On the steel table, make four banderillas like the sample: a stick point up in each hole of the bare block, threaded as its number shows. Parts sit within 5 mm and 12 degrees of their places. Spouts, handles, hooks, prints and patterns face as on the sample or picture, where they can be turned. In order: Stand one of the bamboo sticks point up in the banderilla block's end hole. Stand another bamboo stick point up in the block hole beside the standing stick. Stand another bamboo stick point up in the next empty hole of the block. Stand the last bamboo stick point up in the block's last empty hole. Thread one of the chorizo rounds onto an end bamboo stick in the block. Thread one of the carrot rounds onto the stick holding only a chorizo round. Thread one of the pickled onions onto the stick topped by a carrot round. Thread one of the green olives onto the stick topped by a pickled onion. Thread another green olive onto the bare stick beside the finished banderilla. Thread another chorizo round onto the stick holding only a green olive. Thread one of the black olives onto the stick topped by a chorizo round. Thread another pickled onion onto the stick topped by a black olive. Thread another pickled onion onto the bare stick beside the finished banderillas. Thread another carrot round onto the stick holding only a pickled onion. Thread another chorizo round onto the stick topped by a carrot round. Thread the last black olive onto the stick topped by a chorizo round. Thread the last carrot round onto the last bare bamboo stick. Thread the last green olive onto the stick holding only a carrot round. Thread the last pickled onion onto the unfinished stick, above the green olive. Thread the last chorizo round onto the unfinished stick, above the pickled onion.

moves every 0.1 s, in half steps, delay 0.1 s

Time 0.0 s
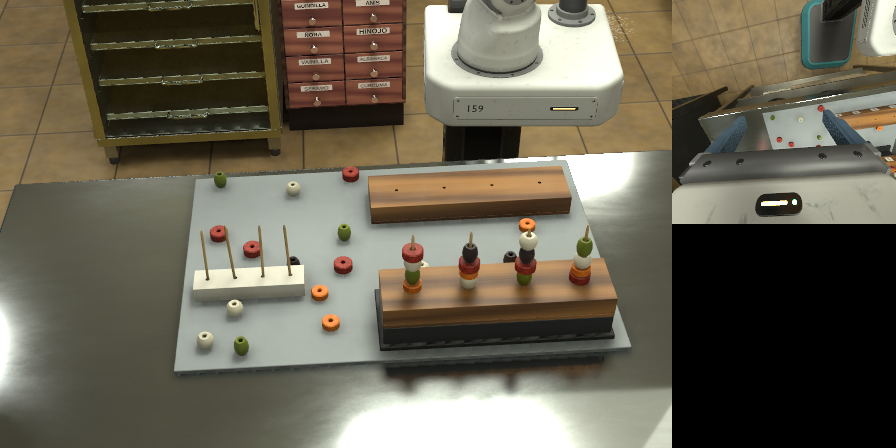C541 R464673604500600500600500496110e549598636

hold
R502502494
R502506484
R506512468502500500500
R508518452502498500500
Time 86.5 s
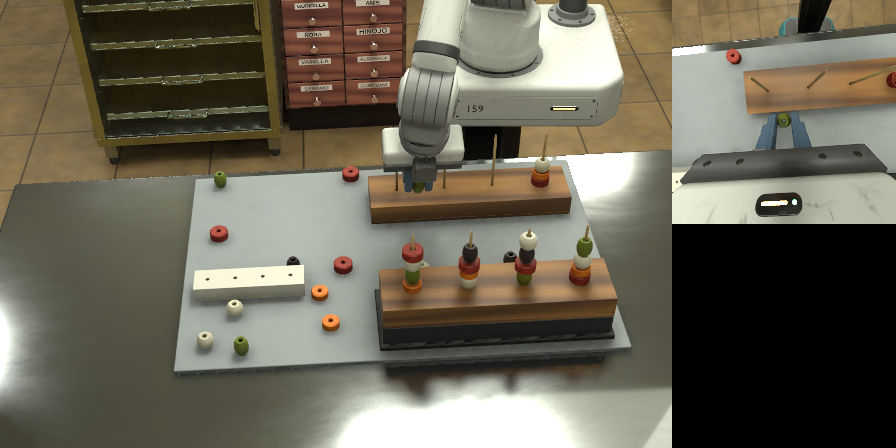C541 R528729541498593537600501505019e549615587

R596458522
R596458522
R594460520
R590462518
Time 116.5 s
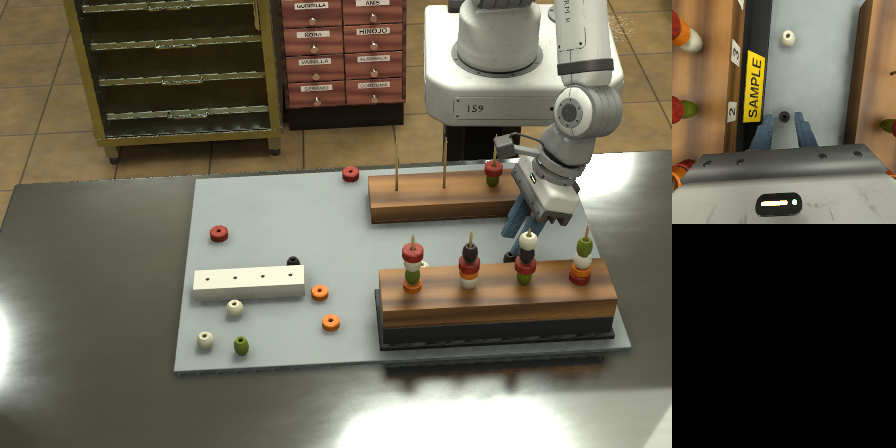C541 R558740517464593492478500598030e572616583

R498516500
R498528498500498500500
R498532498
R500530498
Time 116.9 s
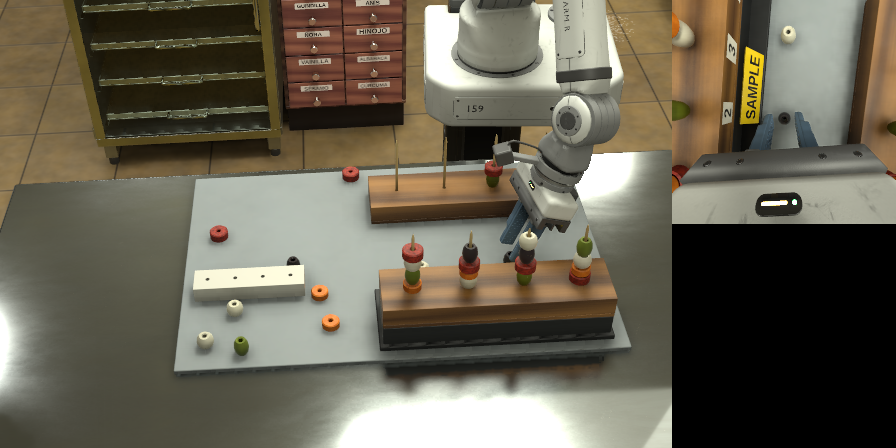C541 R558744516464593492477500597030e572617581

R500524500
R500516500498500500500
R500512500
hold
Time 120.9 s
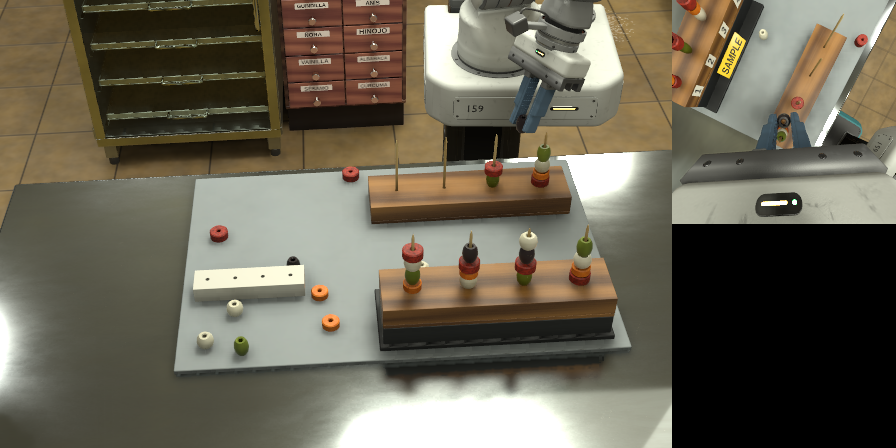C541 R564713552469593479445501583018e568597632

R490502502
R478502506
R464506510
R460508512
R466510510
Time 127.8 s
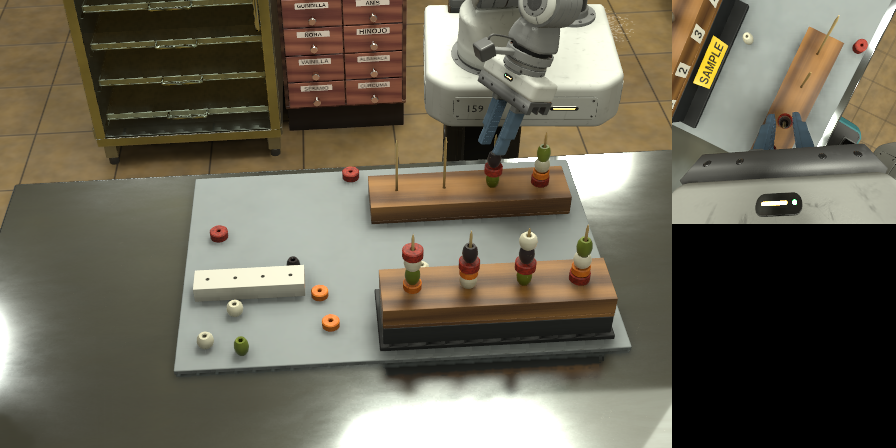C541 R554723553468593479445500583023e567598625

R474486466
R460502442
R450520428500502500509
R444532420
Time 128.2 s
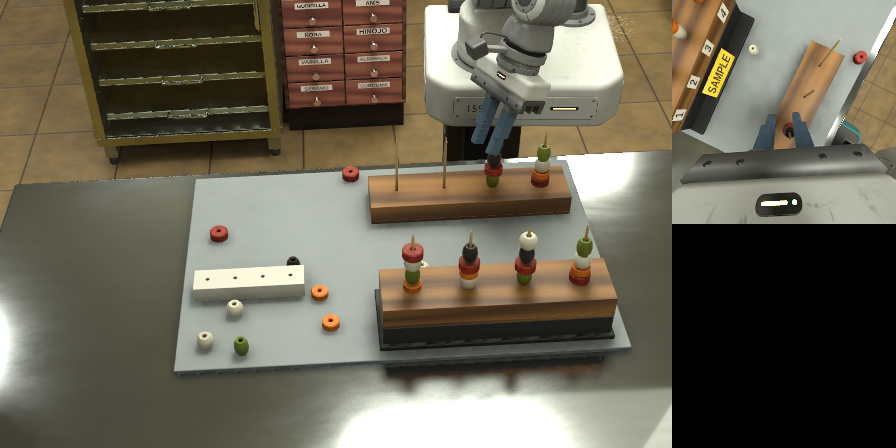C541 R549720547469593479445500583023e566598622

R442536420500500500500
R444540422
R446542422
R448546424
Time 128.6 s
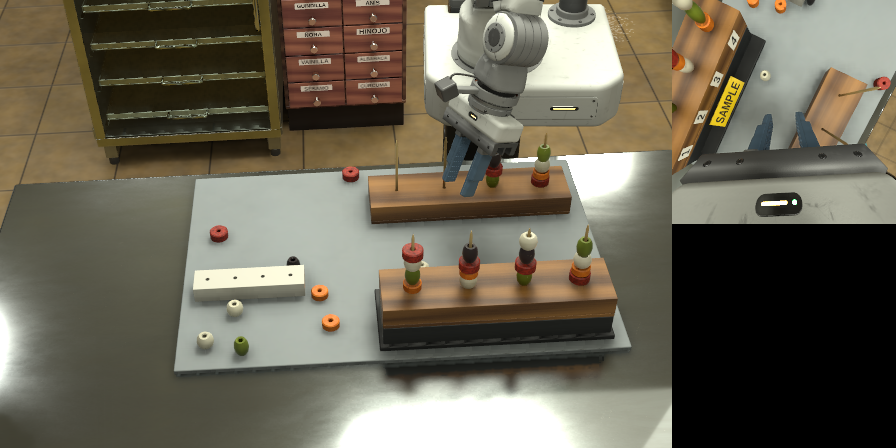C541 R538727531469593480445500584032e562604605

R450546428
R458544442
R468538456
R480528472
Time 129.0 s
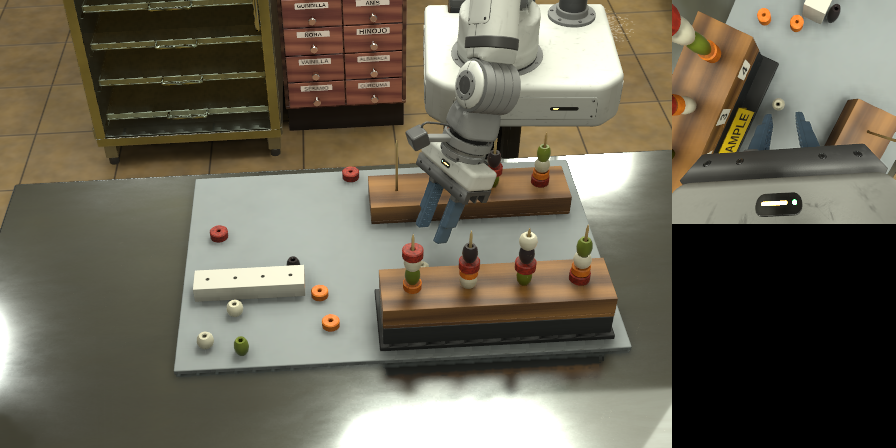C541 R528736517469593480445500584032e557612589

R490520484
R496512494
hold
hold
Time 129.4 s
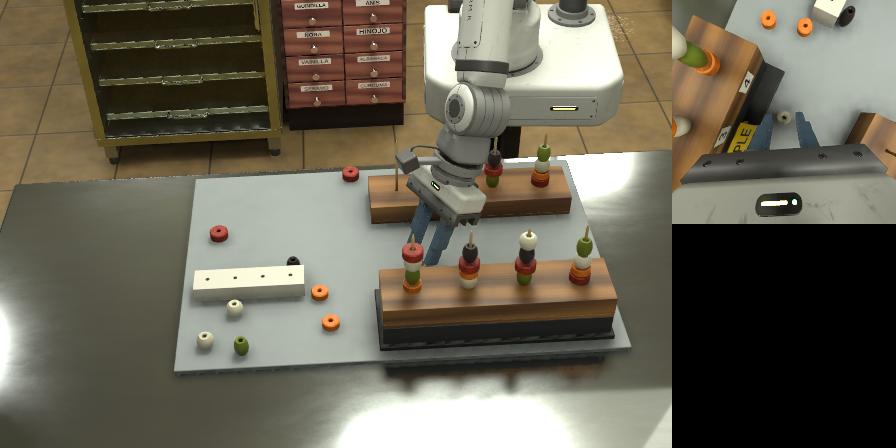C541 R526741513469593480445500584032e555616584

hold
hold
R500506500
R500514500
R498524500
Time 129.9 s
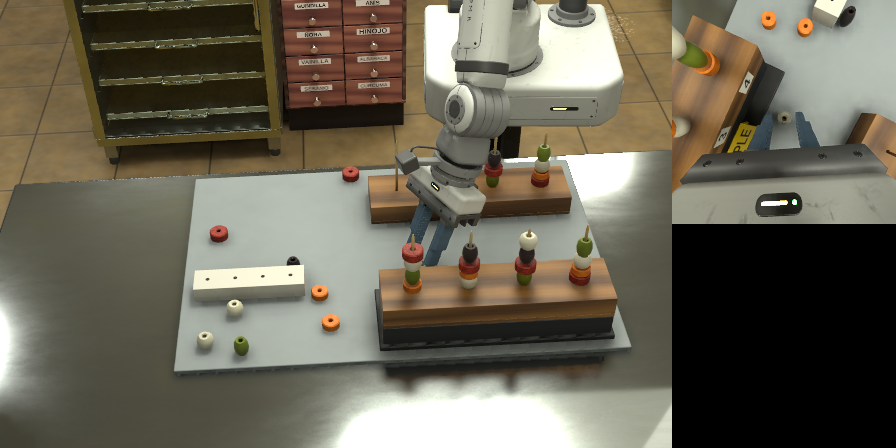C541 R525741513469593479445500584032e555616584

R498528500
R500526500
R500522500
R500516500
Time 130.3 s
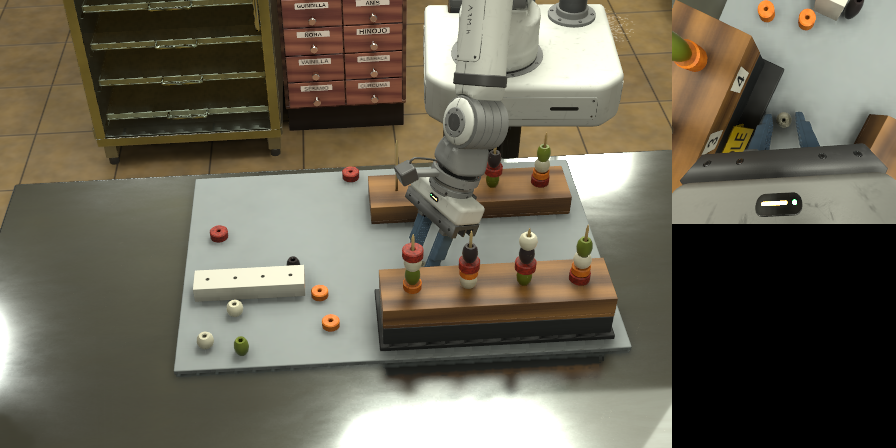C541 R525746513469593480445500584032e554618581

R500510500
hold
hold
hold
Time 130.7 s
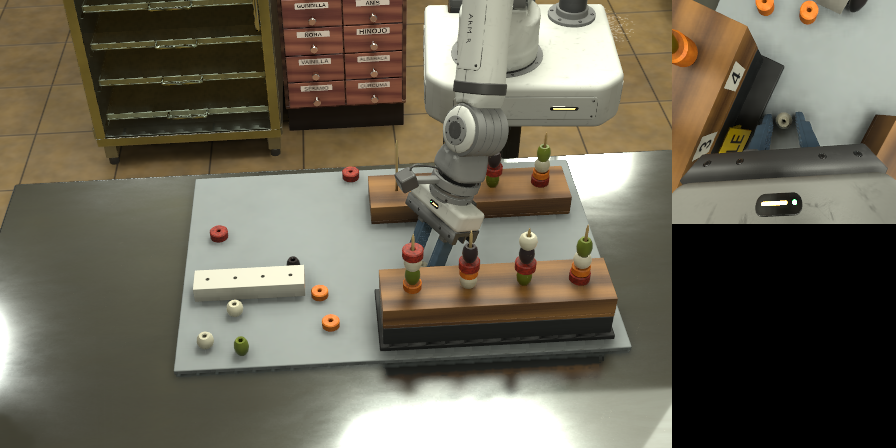C541 R525749513469593479445500584032e554620579

R500500500500502500497
hold
R500500500500500500500
R500498500500498500497
R500498500500500500497
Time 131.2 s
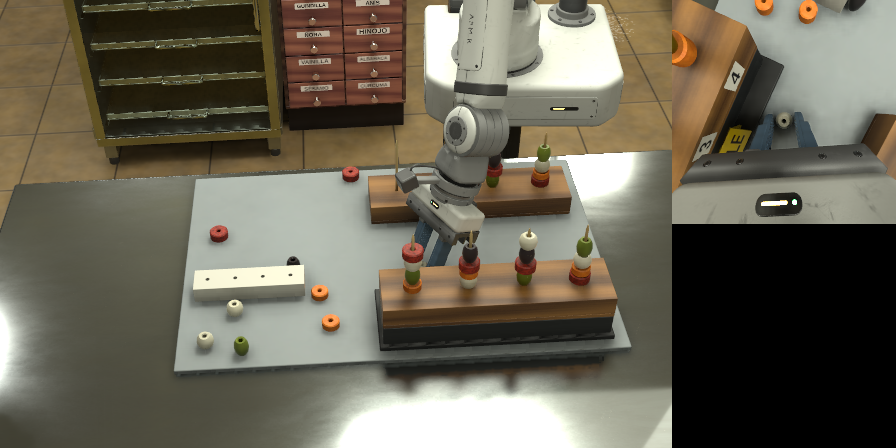C541 R525749513469593480446500584029e554620579

R500500500500500500497
R500500500500500500497
R500500500500500500497
R500500502500500500497
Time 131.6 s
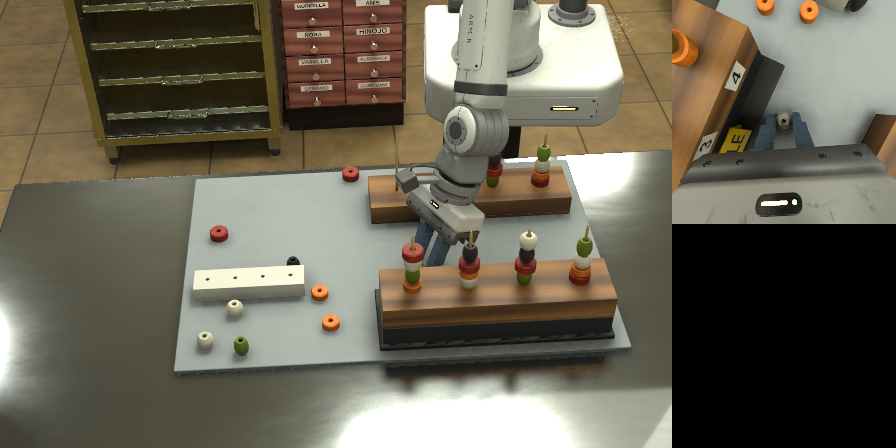C541 R525749513469593480445500584023e554620579

R500500500
R500500500500500500497
hold
R500494502500500500497
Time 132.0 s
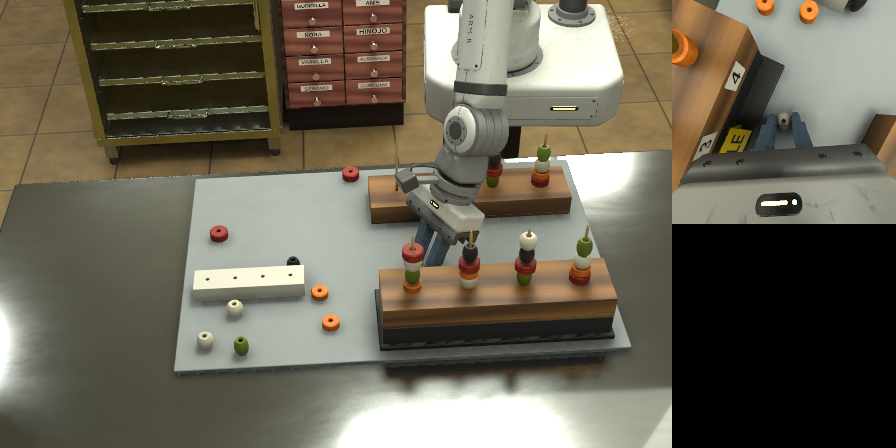C541 R525749513469593480446500584021e554620579

R502484502
R508470508500504500500
R522460520500510500500
R538450534500518500500
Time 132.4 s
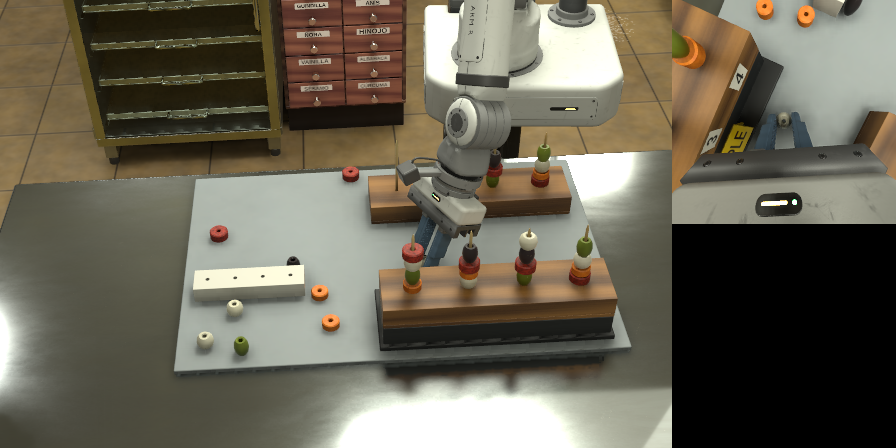C541 R526745514468593480447500585021e554618581

R552442546500522500500
R562438554500526500500
R568438560500528500500
R570438562500530500500
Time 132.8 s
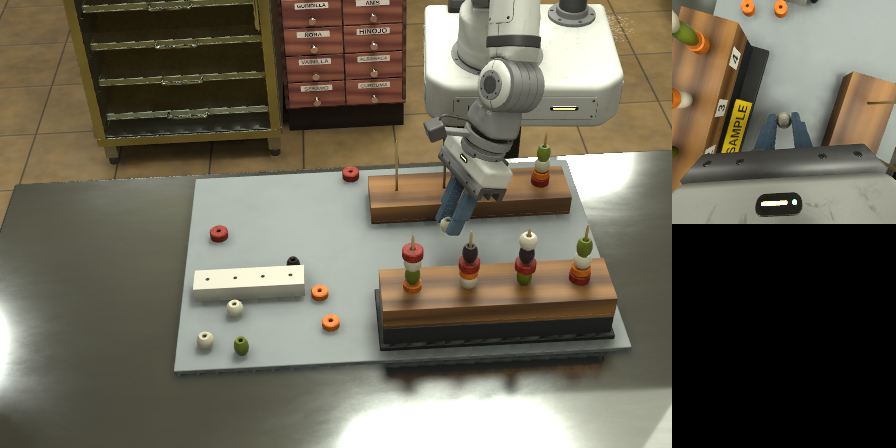C541 R537734523465593485461500592021e561610591

R570438564500528500500
R570442562502528500500
R570444562502528500500
R562450554502526498500
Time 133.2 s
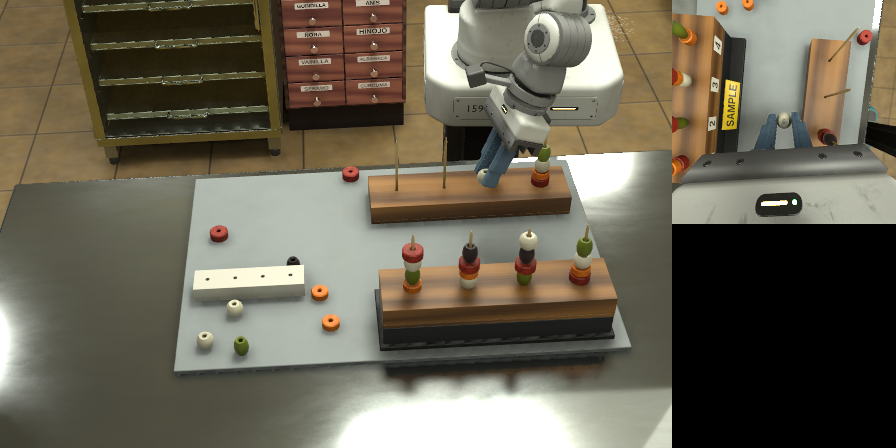C541 R551722535463592492480500598021e567603605

R552458546500522498500
R540470534500516500500
R528480524502510500500
R516488514502506500500
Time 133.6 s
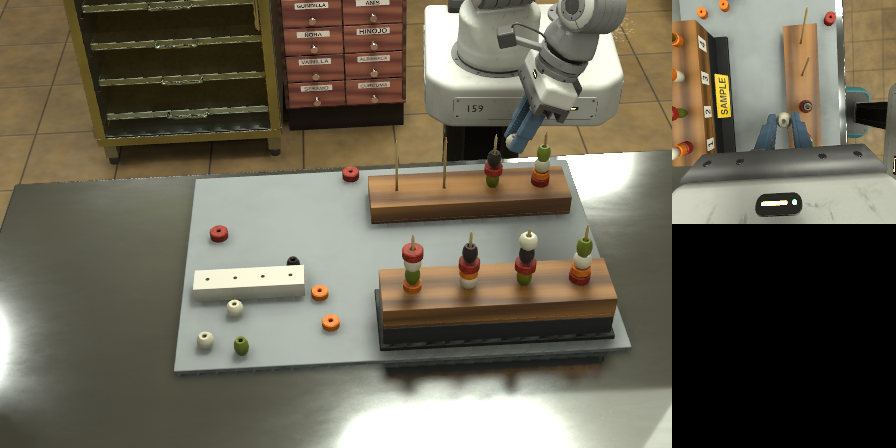C541 R561714544462592497493501600021e570600615

hold
hold
hold
R500500500
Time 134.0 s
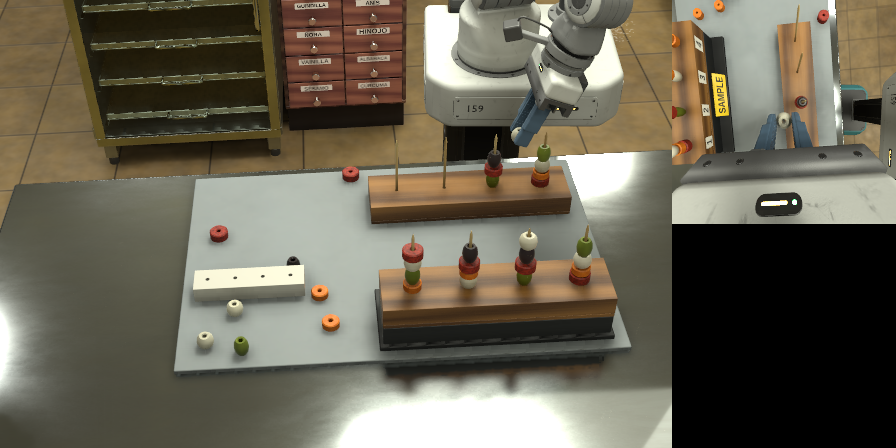C541 R562713545462593498495500600021e571600617

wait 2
R492500510
R482502522
R472506534
R468508540
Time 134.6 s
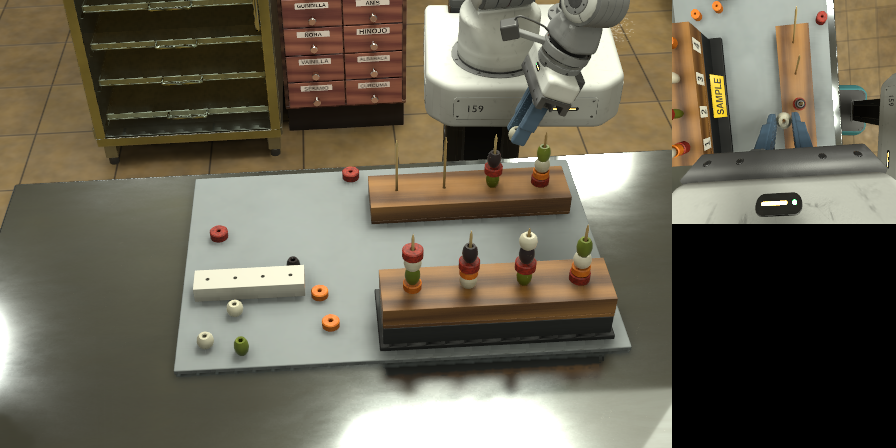C541 R560713547462593498495500600021e570599618

R474510534
R482510522
R492512510
R496514504
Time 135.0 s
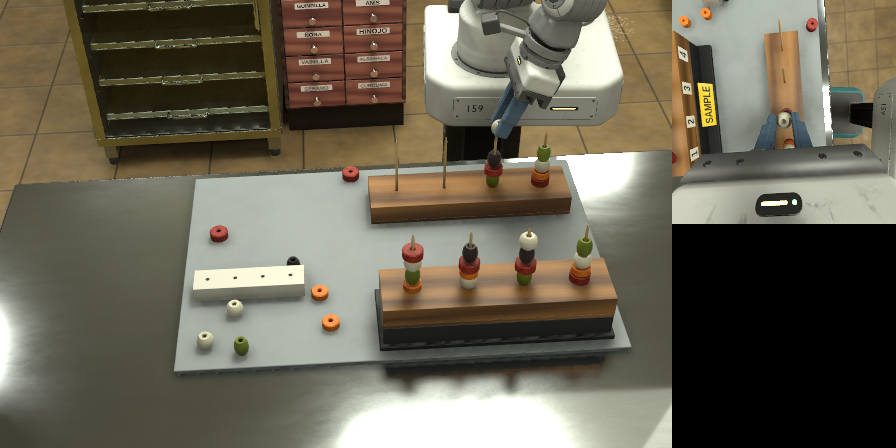C541 R555715553462593498495500600021e568598623

R500516500
R500518500
R500522500
R500526502
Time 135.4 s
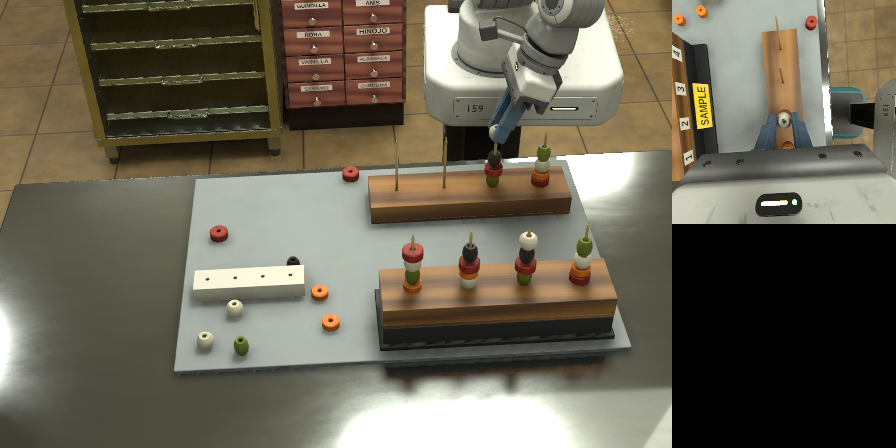C541 R555718554462593498495500600021e569599621

R500530502
R500532502
R500526500
R500518500
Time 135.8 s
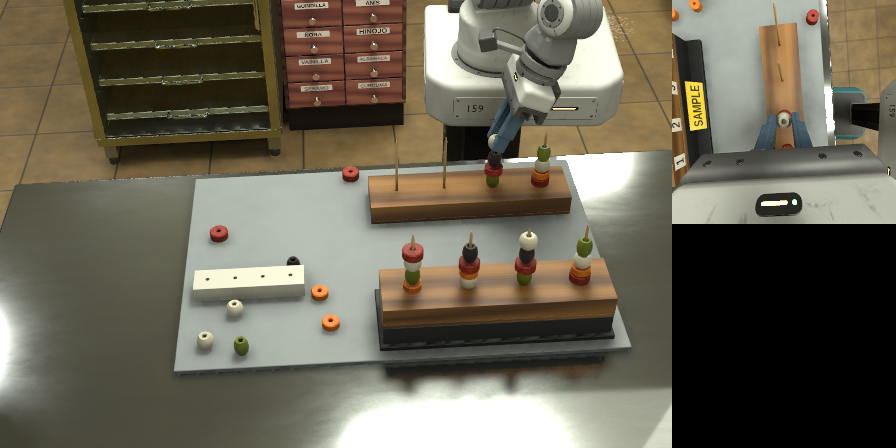C541 R555723554462593498495500600021e569600617

R500510500
hold
hold
R500504500
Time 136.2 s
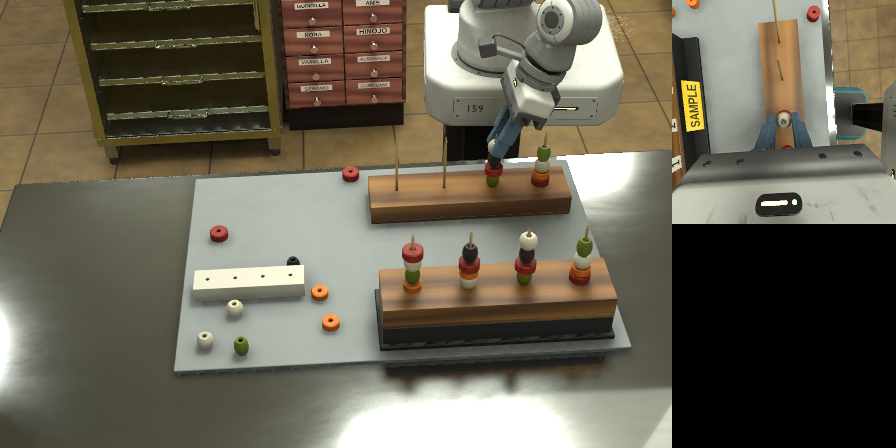C541 R555725554462592498495500600021e569600615

R500502500500500498511
hold
hold
hold
R500496500
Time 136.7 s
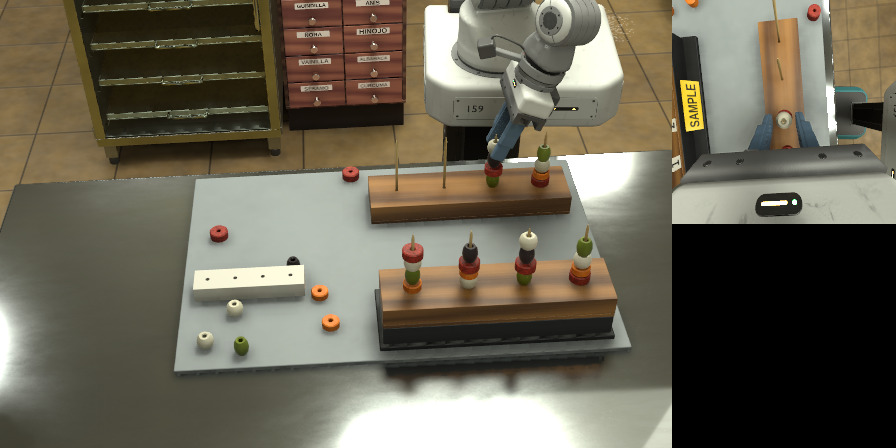C541 R555725554463593498495500600032e569600615

R500488500
R498476498
R492460494
R480450486
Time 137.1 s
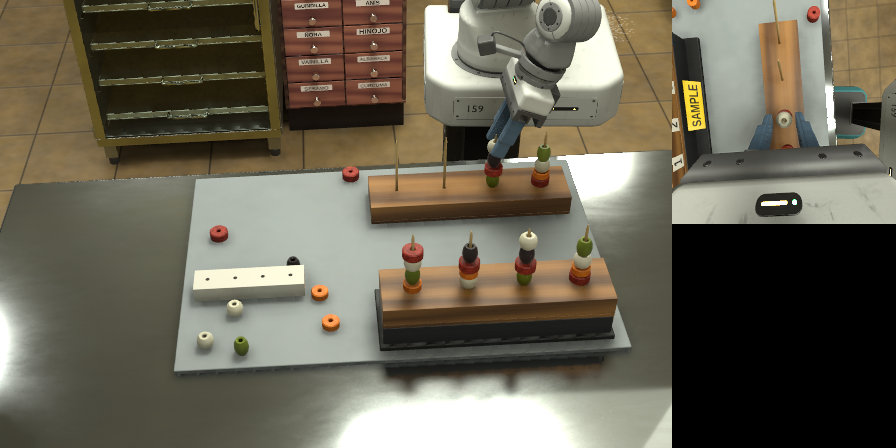C541 R555723554463593498495500600032e569599617

R456452468
R432462452
R414478440
R408490436
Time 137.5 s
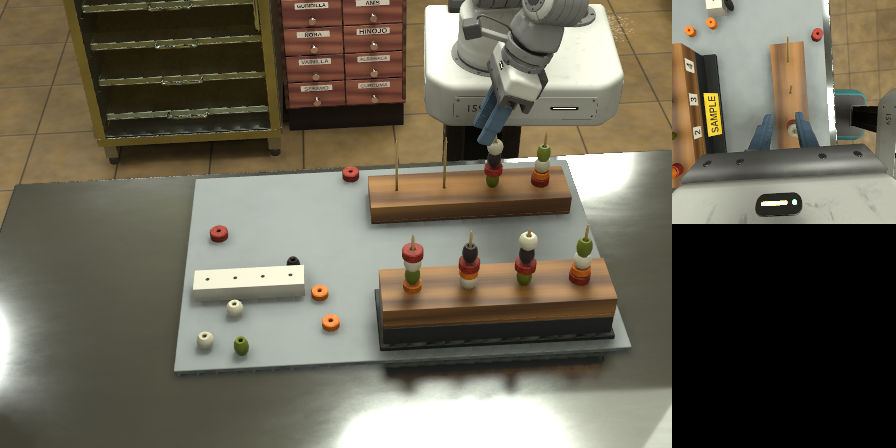C541 R547714548463593498495500600032e567599620

R408500434
R408508434
R408514434
R408516436
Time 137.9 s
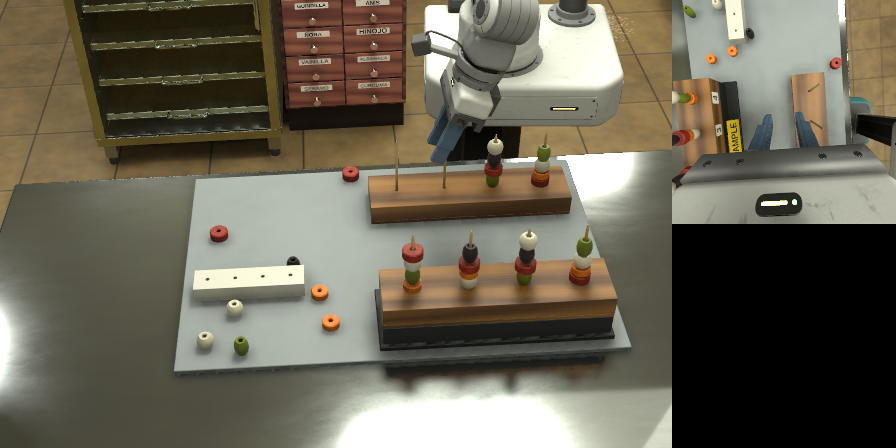C541 R529713536463593498495500600032e561602609

R408518436
R410520436
R410524434
R410526434
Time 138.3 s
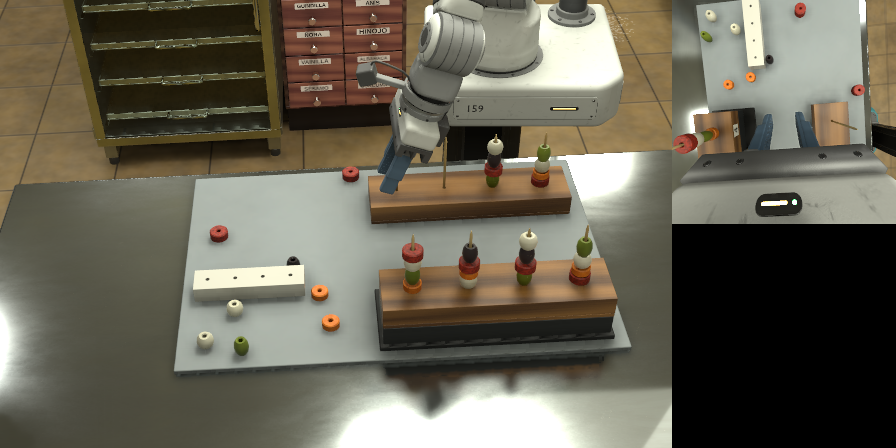C541 R511716523463593498495500600032e553608597

R410528436
R410528436
R412530436
R412532436
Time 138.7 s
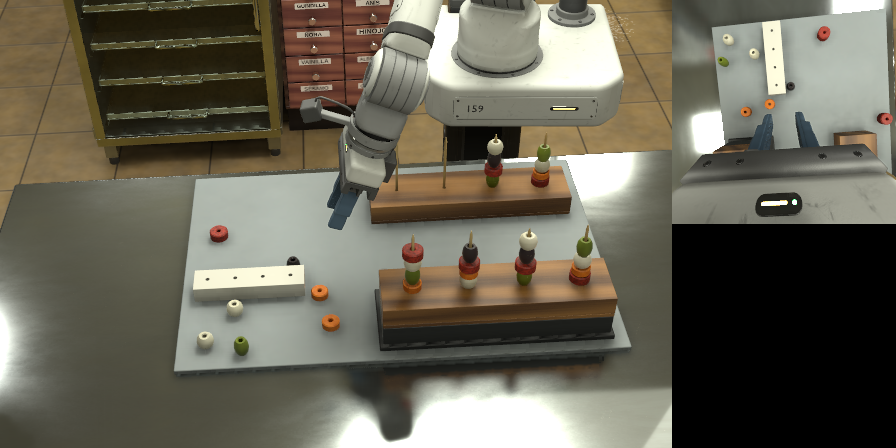C541 R493721510463593498495500600032e543618585

R412534436
R412534436
R414534438
R414536438
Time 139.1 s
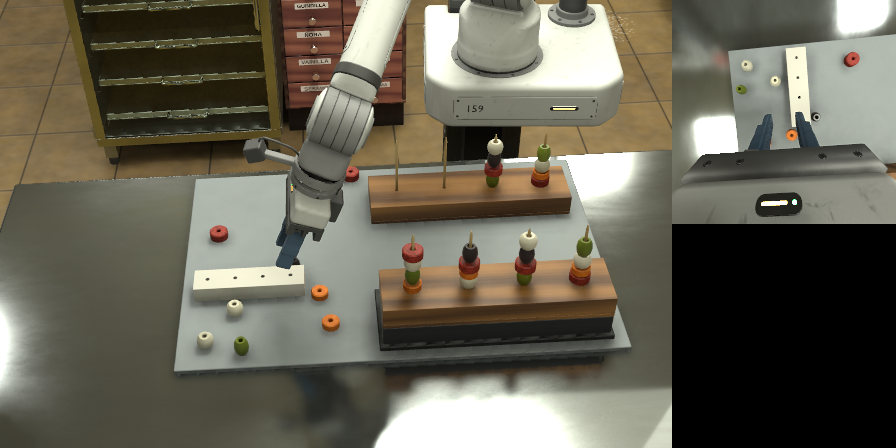C541 R475728498463593498495500600032e532632574

R416538440
R420540442
R434536452
R446530462
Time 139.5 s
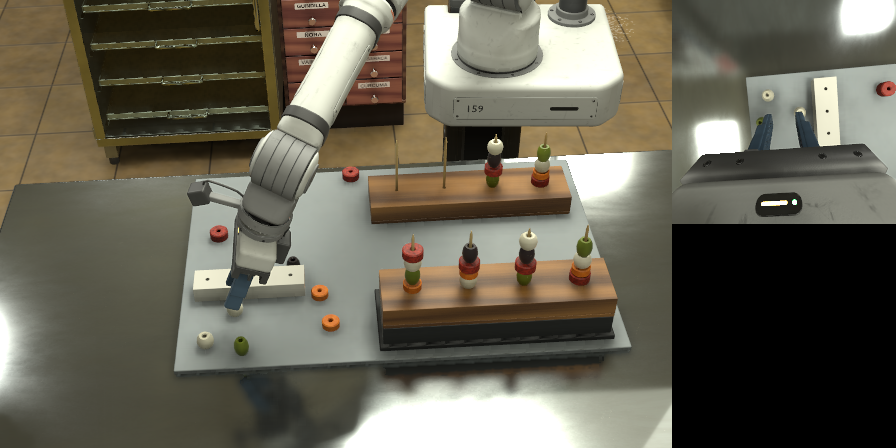C541 R458735486463593498495500600032e522652564

R464524474
R480518484
R492510492
hold
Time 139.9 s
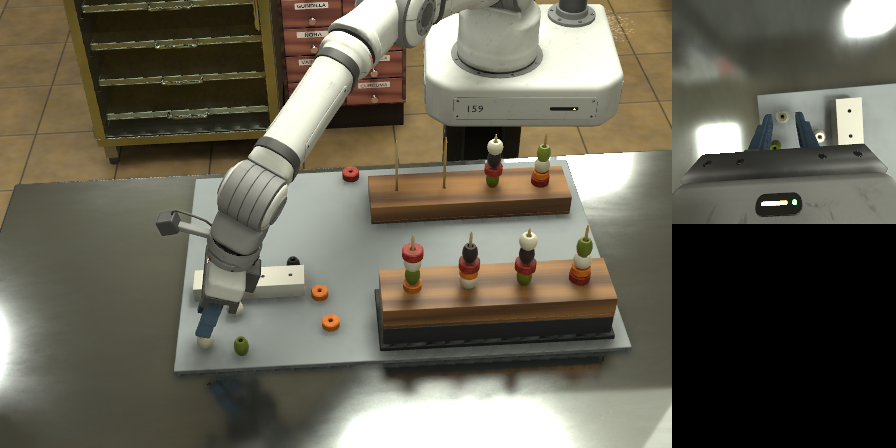C541 R450740480463593498495500600032e517667560

R498500500
hold
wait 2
R500506500
R500514500
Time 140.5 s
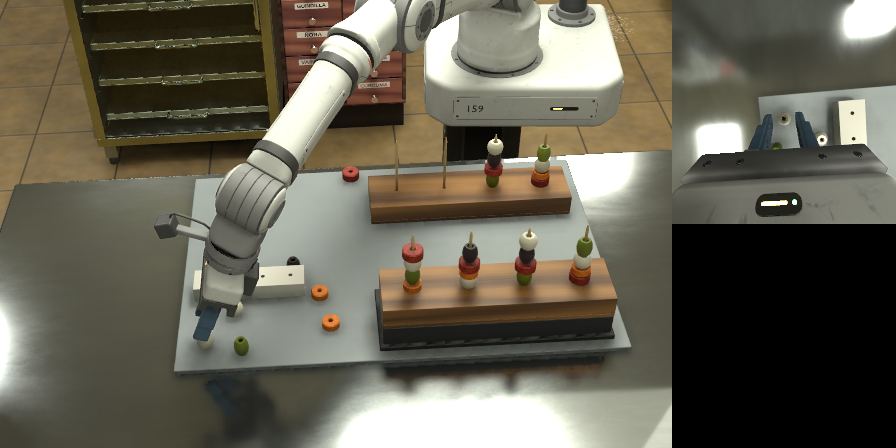C541 R450741479463593498495500600032e517668560

R500524500
R498528500
R500528500
R500522500
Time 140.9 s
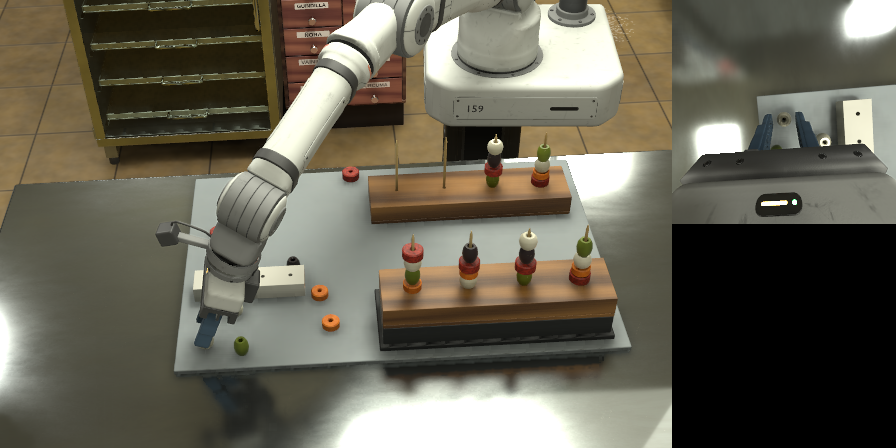C541 R449745479463593498495500600032e517670559

R500514500
R500508500
hold
hold
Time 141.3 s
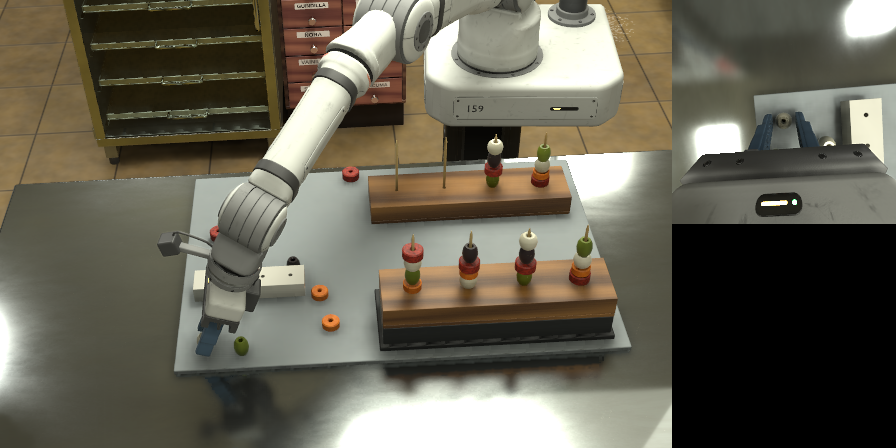C541 R449748479463593498495500600032e516672559

R500500500500500500497
hold
hold
R500498500500500500497
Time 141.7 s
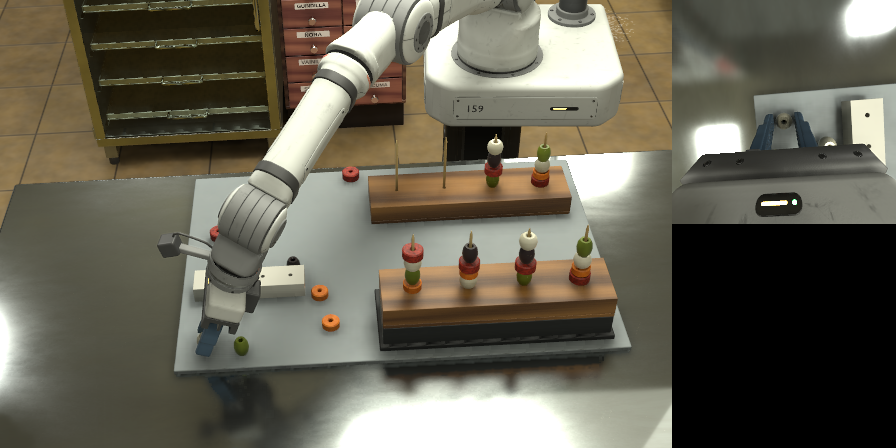C541 R449749479463593498495500600029e516672559

hold
R500500500500500500497
hold
R500500502500500500497
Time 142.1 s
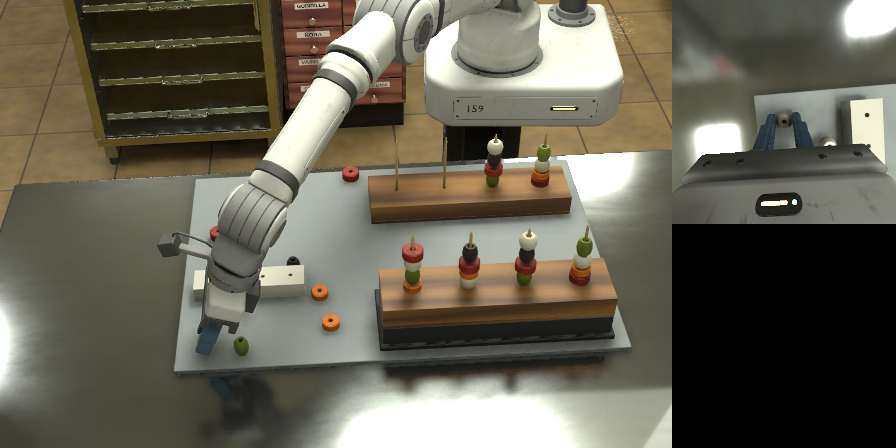C541 R449748479463593498495500600023e516672559

hold
R500500500500500500497
R500498500
R502490502500500500497
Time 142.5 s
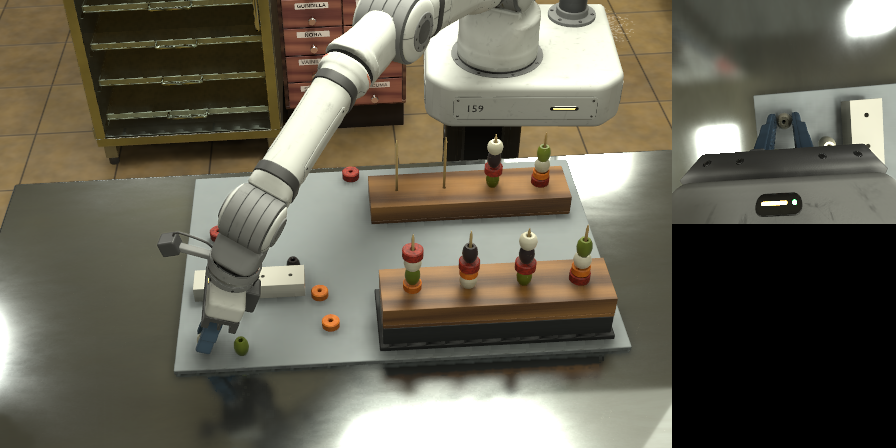C541 R449748479463593498495500600022e516672559

R508480506500502500500
R520472516498510500500
R534470528500520500500
R550468542500528500500
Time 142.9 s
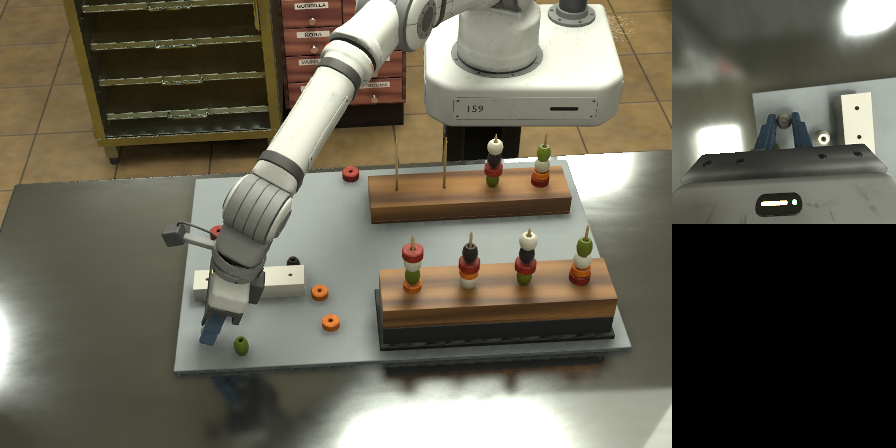C541 R452745481463593499499501600021e517668560

R562466550500534500500
R570466556500538500500
R572466558502540500500
R572468558502540500500
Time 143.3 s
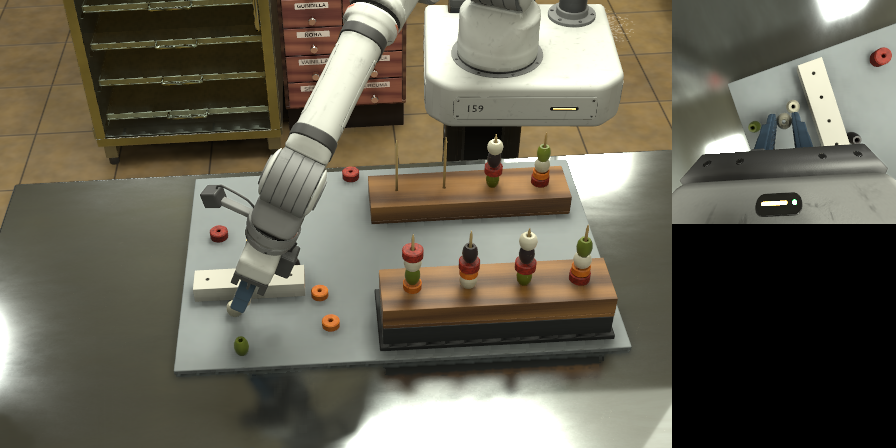C541 R464738491463593507522501597021e524652563

R572468560500542498500
R572470560500542498500
R574470560500540498500
R574472560502540500500
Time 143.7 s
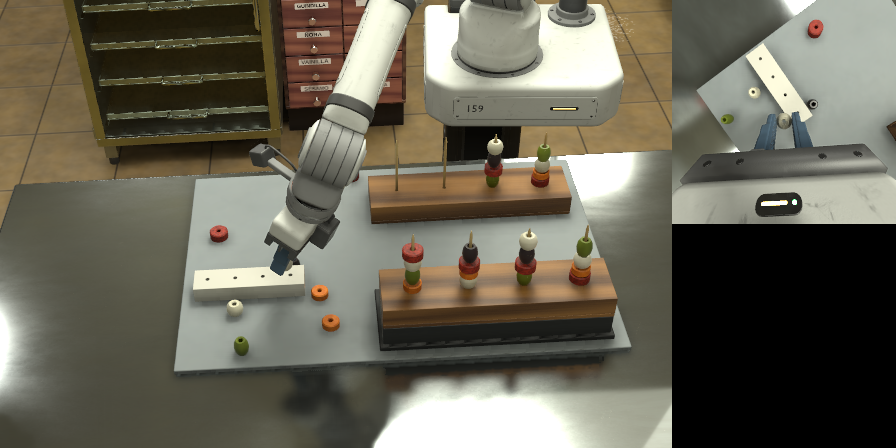C541 R478732503467593517549501587021e531639568

R574470560502540500500
R574472560502542498500
R574472560500540498500
R574472560500540498500
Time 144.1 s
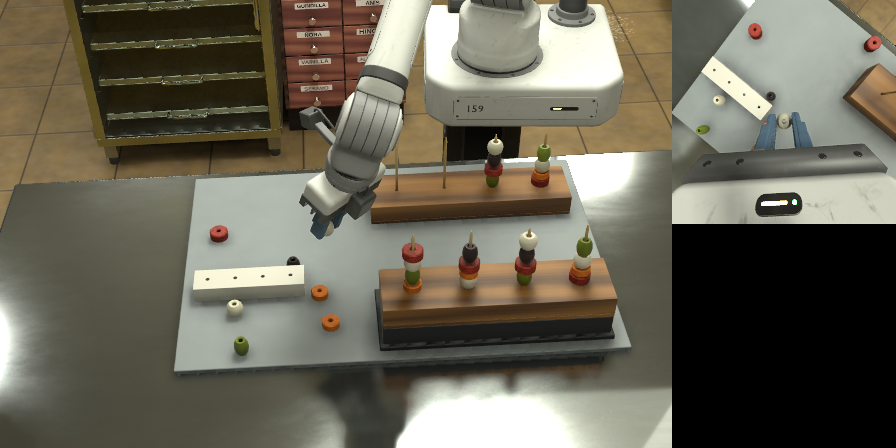C541 R493727515473593526571501571021e538628574

R574472560500540500500
R574472560502542500500
R574472560502542498500
R572472560500540498500
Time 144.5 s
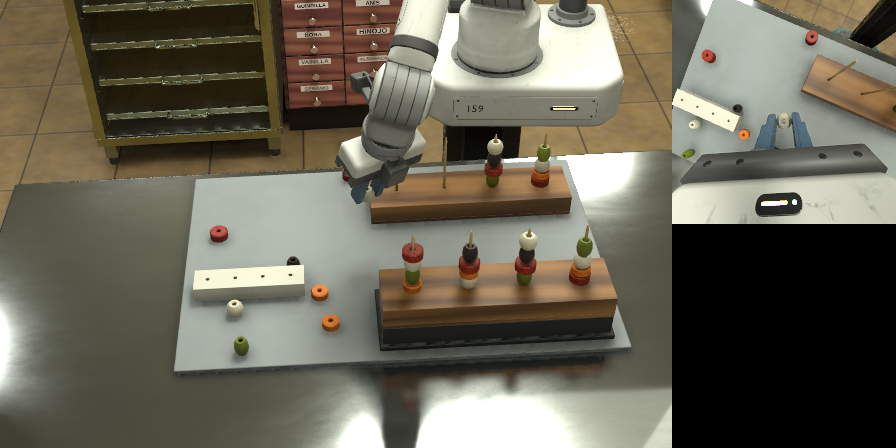C541 R506722525480593531586501552021e544620582

R572474560500540498500
R572474558500540498500
R570476554502538498500
R560478546502532500500
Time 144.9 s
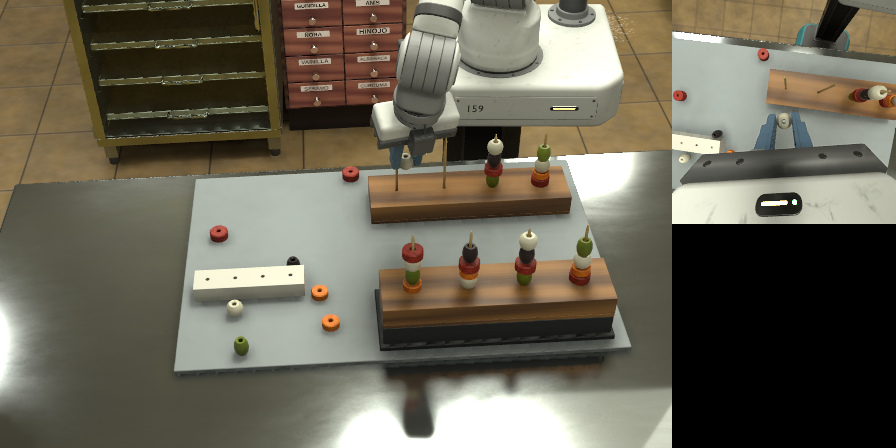C541 R522716539491593536597501523021e549612591

R548484538502526500500
R532488526500518498500
R520492518500512498500
R510496508
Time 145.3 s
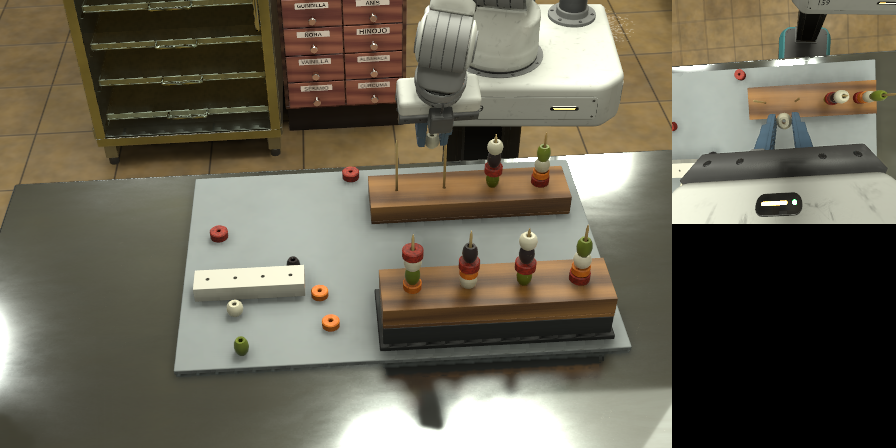C541 R531713546497593537600500507021e553608598

hold
R502500500
hold
hold
R504500508
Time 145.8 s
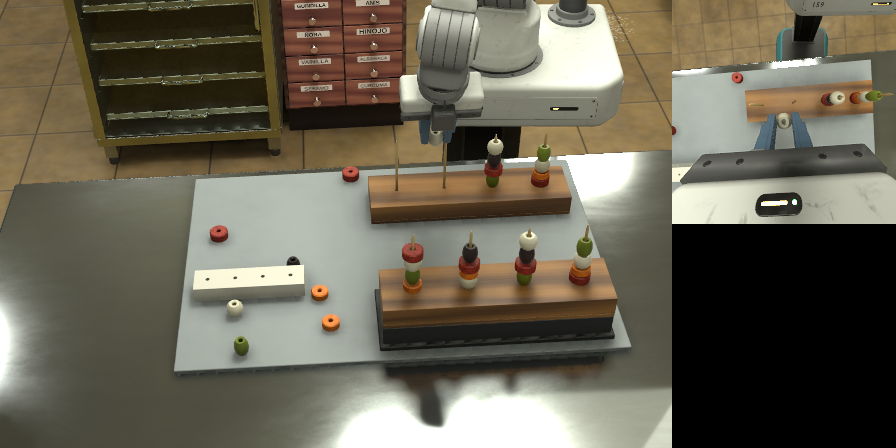C541 R532713546498593537600500505021e554607599

R510502518
R518504530
R522508532
R520510528
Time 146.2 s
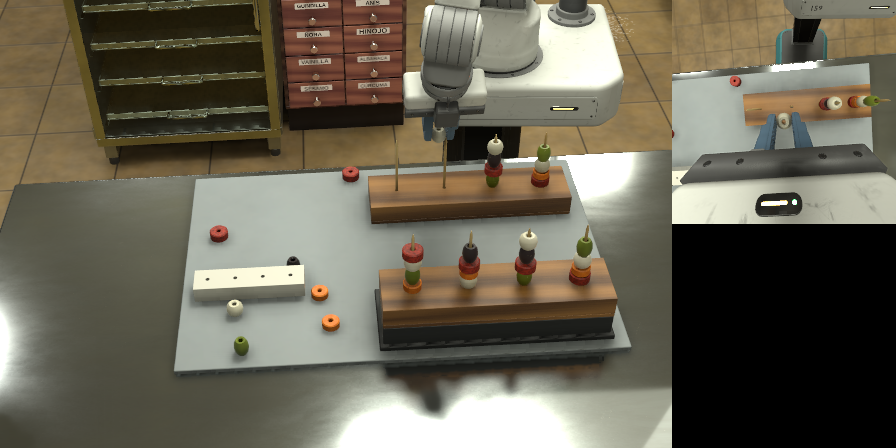C541 R534713550498593537600500506021e555606601

R512510518
R506512508
R502514502
R500516500
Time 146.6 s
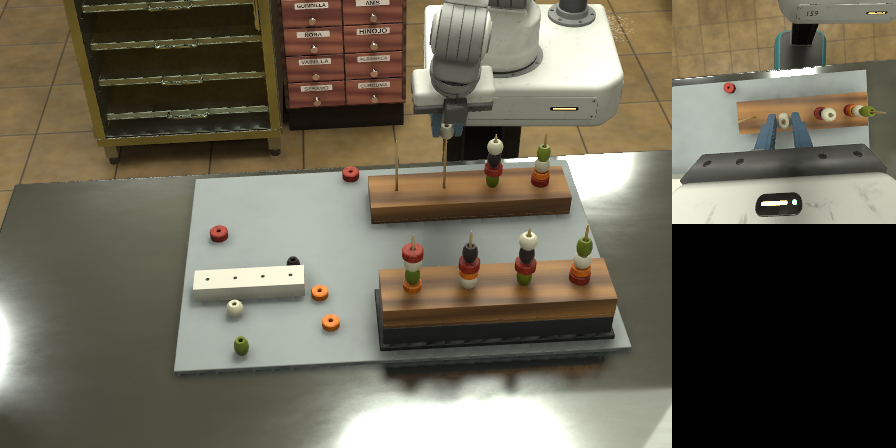C541 R537716554498593537600500506021e556605603

R500518500
R500522502
R500530500
R500538500
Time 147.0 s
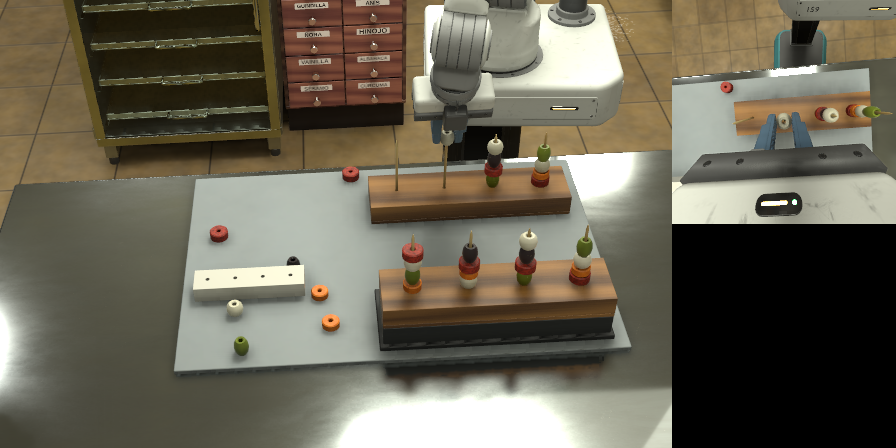C541 R537719554498593537600500506021e555606601

R498548500
R500556502
R500562500
R500562500
